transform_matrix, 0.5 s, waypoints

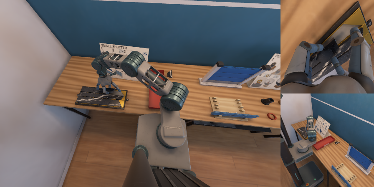R 375 484 821, -20 1 -98, -98 0 20, 42, tips 0 -30 157, 97 0 156, 0 31 157, -98 0 156. Base. Head 6 63. Camera 3 170 1533, 45 4 -89, 10 -100 0
matrix: -0.003 -0.980 -0.197 0.375 -1.000 0.002 0.007 0.484 -0.007 0.197 -0.980 0.821; gripper: 0.042; thumb: 0.000 -0.030 0.157; index: 0.097 0.000 0.156; middle: 0.000 0.031 0.157; ring: -0.098 0.000 0.156
base: 0.000 0.000 0.000
head: 0.097 1.100

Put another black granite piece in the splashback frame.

matrix: 0.005 -0.980 -0.197 0.374 -1.000 -0.007 0.005 0.485 -0.006 0.197 -0.980 0.808; gripper: 0.028; thumb: 0.000 -0.027 0.156; index: 0.101 0.000 0.154; middle: 0.000 0.023 0.154; ring: -0.101 0.000 0.154
head: 0.095 1.099
